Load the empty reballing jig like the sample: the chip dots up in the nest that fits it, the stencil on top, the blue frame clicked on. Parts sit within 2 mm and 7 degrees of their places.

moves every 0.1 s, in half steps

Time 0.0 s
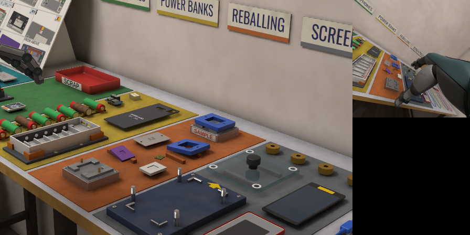C521 R433576479542588523581452535096t515488623i521606624m504606625e416460466

hold
B503500495
B511500484
B522499468
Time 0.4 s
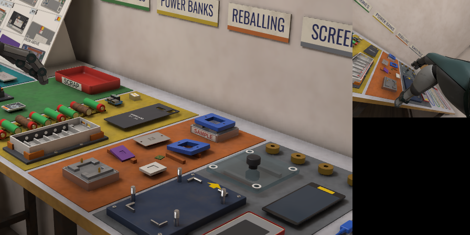C521 R437575476543588522581452532096t515488623i521606624m504606625e419460465

R506502500 B532499453
B540498442
B545497434
R502500498 B547497431
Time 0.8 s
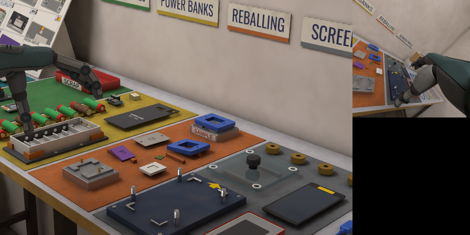C521 R462576462546588513586452516096t515488623i521606624m504606625e440460455

B547497434
B544498438
B537498446
B528499458
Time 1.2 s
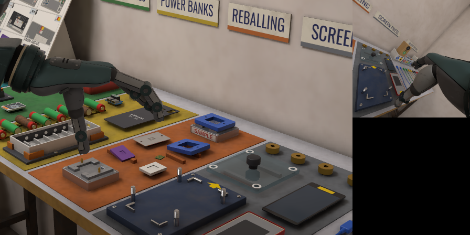C521 R484576443548588505588452501096t515488623i521606624m504606625e462460440

R496498500 B519499473
B509499488
R497498503
R496498502
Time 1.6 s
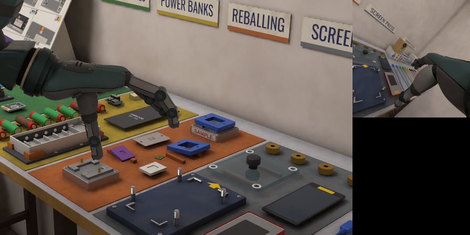C521 R487576440548588504588452498096t515488623i521606624m504606625e467460435

hold
hold
hold
hold
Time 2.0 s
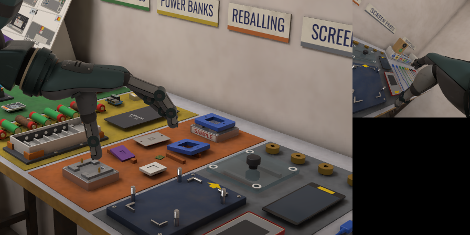C521 R487576440548588504588452498096t515488623i521606624m504606625e467460435

hold
Rm500499500
Ri498500500m500488501
Ri496500500m500457488
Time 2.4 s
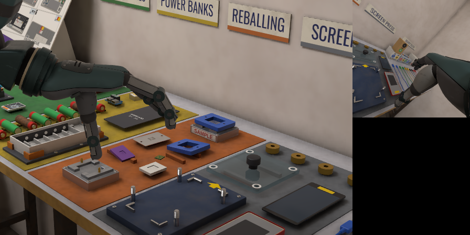C521 R487576440548588504588452498096t515488623i520606624m504597626e467460435

Ri495500500m501443464
Rm502458455
Ri498500500m502481467
Rm501495486
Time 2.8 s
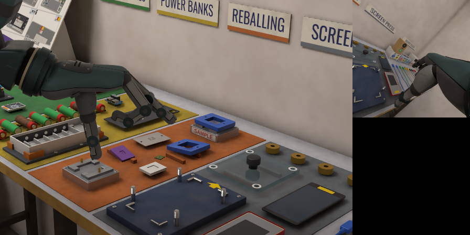C521 R487576440548588504588452498072t515488623i516605624m506544580e467460435

Rm500498493
Rm500500495
R501504511499496503500t500510501i500490501
R501510535498490510500t500512501i500489501
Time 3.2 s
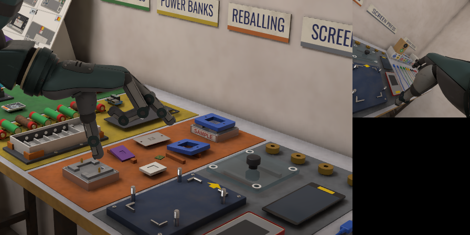C521 R487577442546589504589454500063t515494624i516599625m506544575e467460436

R502516556497482517500t500513500i500487499
R502520574497478521500t500510496i499487489
R502524585496476524500t500511490i500487485
R501526588494474525500t500510485i500496492
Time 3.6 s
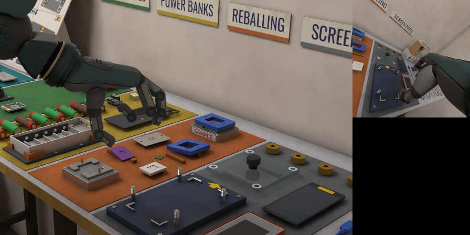C521 R487582458530595508594469517038t516509618i515581613m506544574e463455447

R502528590492474526500t500504492i500498494
R502530590491476524500t500503497i500497497
R502530590491476524500t500506501i501491496m500500498
R500534590490476522500t500502499i500499500m500500499
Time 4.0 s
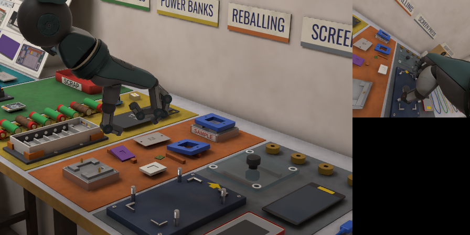C521 R487589477511599505592488536029t516516612i516575609m506544573e458452460

R500536584491478519500t500500497i500503501m500500501
R498538567492484517500t500498497m500500501
R499532545494490511500i500502500
R499516522
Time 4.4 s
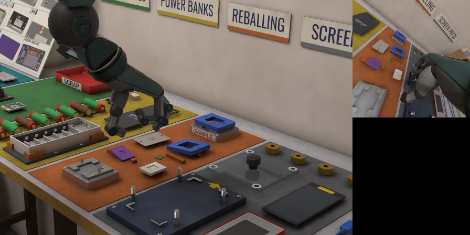C521 R487596489500600500589500546033t516514609i516580610m506544574e456456469

hold
R498500501500500500500
hold
hold
R507516510494488496500
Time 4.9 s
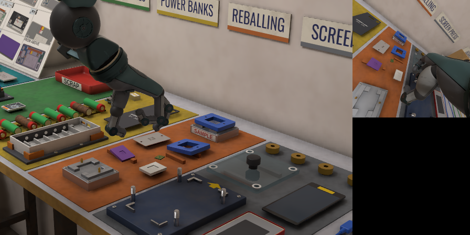C521 R487597490500600500589500546033t516514609i516580610m506544574e456456469

R516534519487476491500
R520548524486472489500
R520554524486472489500
R516552519487476491500
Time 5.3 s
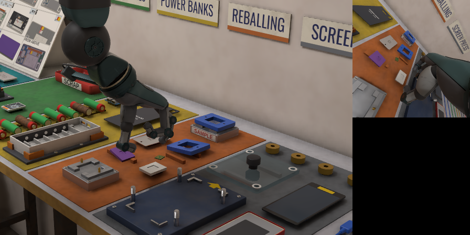C521 R491606494508599490578500563033t516514609i516580610m506544574e459466474

R511544515490482493500
R506526508496490495500
hold
R500500500
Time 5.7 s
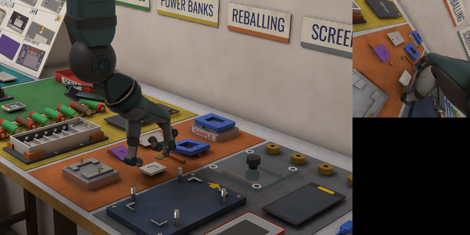C521 R493613496513598487572500570033t516514609i516580610m506544574e460472476

R500498500
hold
hold
R502514499
R502528499
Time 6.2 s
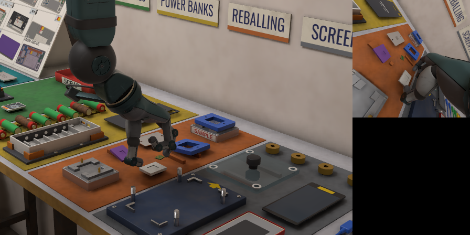C521 R493614496513598487572500569033t516514609i516580610m506544574e461473476

R502526499
R500516500
hold
R500502500
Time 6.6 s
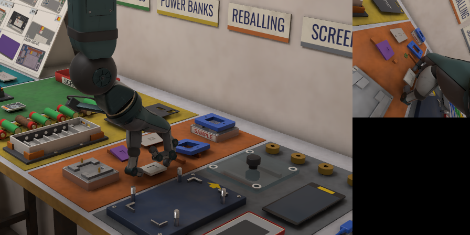C521 R493618496513598487572500569033t516514609i516580610m506544574e461477476

hold
hold
Rt501504498i501495498
Rt501505498
hold
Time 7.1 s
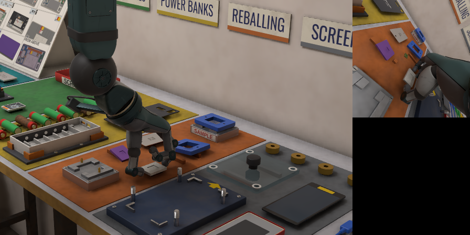C521 R493618496513598487572500569028t516517607i516576608m506544574e461477476

Rt500503499i500494499
Rt500504499
Ri500495500
Rt500499500i500499500
Rt500501500i500498499m500500498
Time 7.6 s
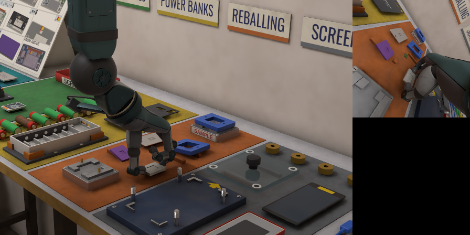C521 R493618496513598487572500569023t516520607i517571608m506544574e461477476

R500500500499498498500t500502499i501497498m500500497
R498500501495488494500t500504499i500496499m500500497
R498500501488478488500m500500497
R498502501486474484500m500500497
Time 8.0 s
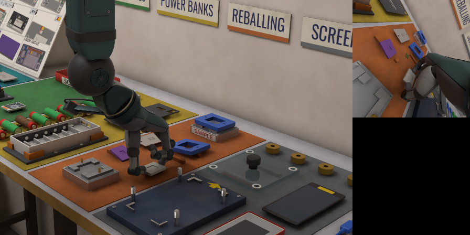C521 R493617496519597484566500575022t516521606i517571608m506544571e461478477

R499502503488474484500m500500497
R498502501487474482500i501495498m500500497
R498502501489476481500
R498502501492484488500m500500497
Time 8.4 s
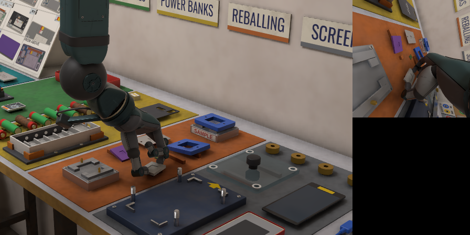C521 R494617496535591480550500587022t516521607i517571608m506544567e461480478

hold
hold
Ri500496499
Rt500501500i500499500
